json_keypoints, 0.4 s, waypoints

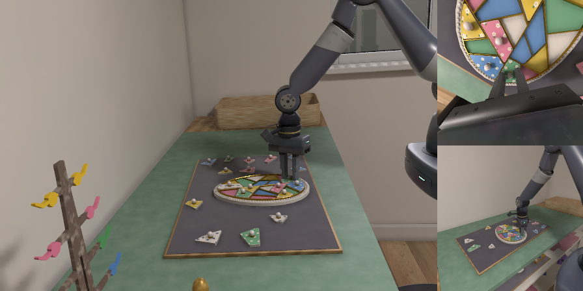R 499 -31 42, 0 0 -100, 84 -55 0, 24. Base. Camera 582 1128 484, 10 -95 -28, -99 -8 -8
{"arm": {"points": [498.7, -31.4, 162.3, 480.7, -19.1, 42.3, 517.3, -43.2, 42.3]}, "base": [0.0, 0.0, 0.000]}

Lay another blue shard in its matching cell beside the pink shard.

{"arm": {"points": [495.8, -40.9, 180.1, 477.9, -28.3, 60.1, 514.0, -53.1, 60.1]}}
